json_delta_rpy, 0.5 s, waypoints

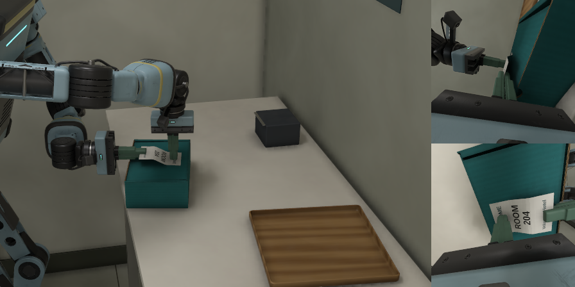R 527 5 95, 1 -1 -100, -100 -5 -1, 0. L 442 0 100, 100 6 0, 0 1 -100, 0. Base. Camera 696 -1654 937, -3 90 -44, 100 4 1

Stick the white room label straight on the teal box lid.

{"right": {"position": {"x": 0.0, "y": 0.0, "z": -9.0}, "rotation": {"roll": 0.5, "pitch": 0.0, "yaw": -0.2}}, "left": {"position": {"x": -0.3, "y": 0.0, "z": 0.0}, "rotation": {"roll": 0.0, "pitch": 0.1, "yaw": 0.0}, "grip": 0.12}, "base": {"forward": 0.0, "left": 0.2, "turn_left": 0.0}}
